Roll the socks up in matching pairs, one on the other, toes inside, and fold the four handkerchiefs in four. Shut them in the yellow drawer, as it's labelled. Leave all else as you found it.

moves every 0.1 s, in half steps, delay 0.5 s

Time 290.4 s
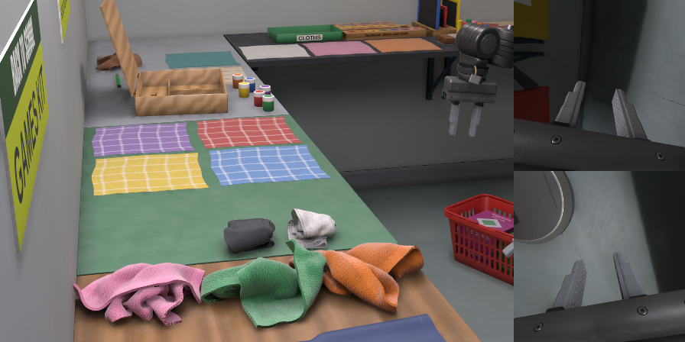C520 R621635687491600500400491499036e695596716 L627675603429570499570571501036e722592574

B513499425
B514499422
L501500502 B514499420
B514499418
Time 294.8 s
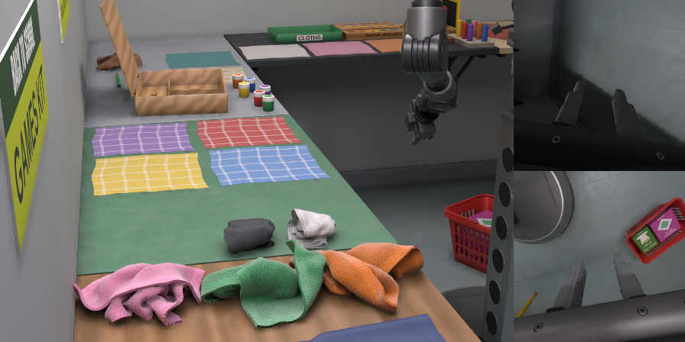C520 R698635832498600508483492598036e739596762 L616675812488571570512571430036e602592715

B504501525
R497502504 B506501531
B507501537
B508501543
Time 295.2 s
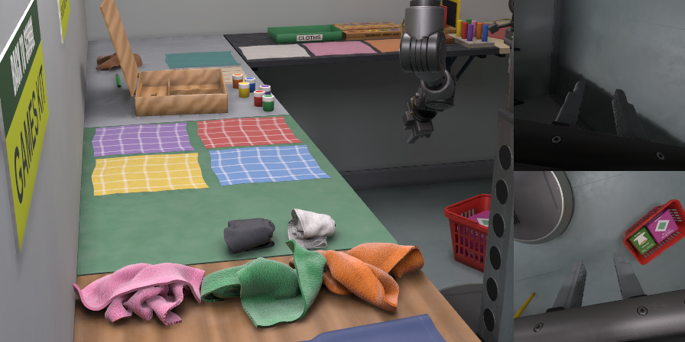C520 R697635833498600508482491598036e739596764 L615675813487570570513571431036e602592716

B508501548
R498500501 L498500499 B509501553
B510501559
B511501563
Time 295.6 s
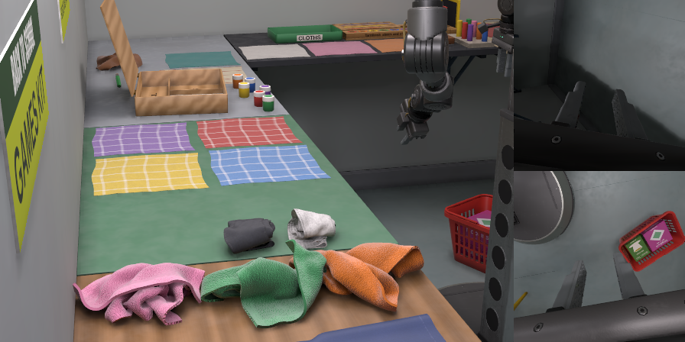C520 R688635837498600508474492596036e736596770 L609675810481571568519571432036e603592713

B512501568
B513501572
B513501574
B514502577
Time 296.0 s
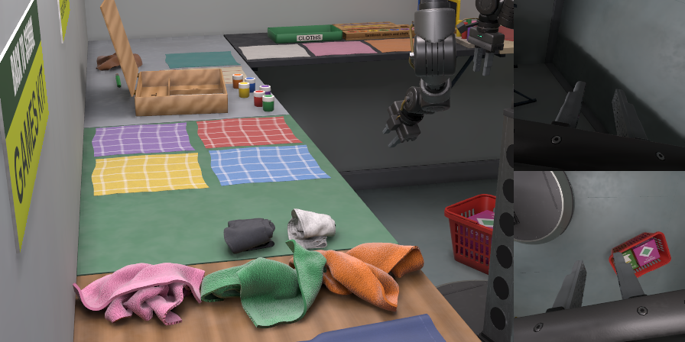C520 R671635842496600508459491591036e730596783 L597675802471570565529571436036e607592706

B514502579
B514502579
B514502581
B514502581
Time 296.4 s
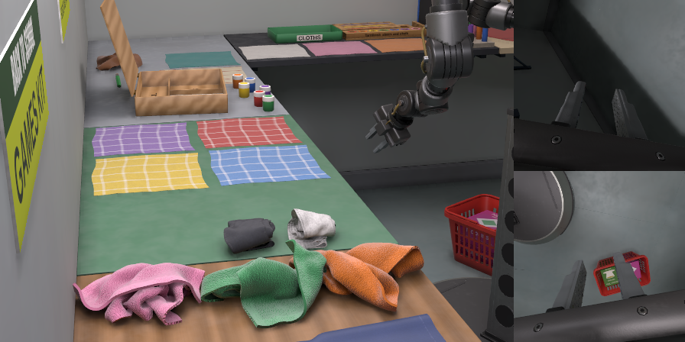C520 R647635844495600507440492580036e717596799 L583675790458570557542571444036e613592698

B514502582
B514502583
B514502581
B513502578
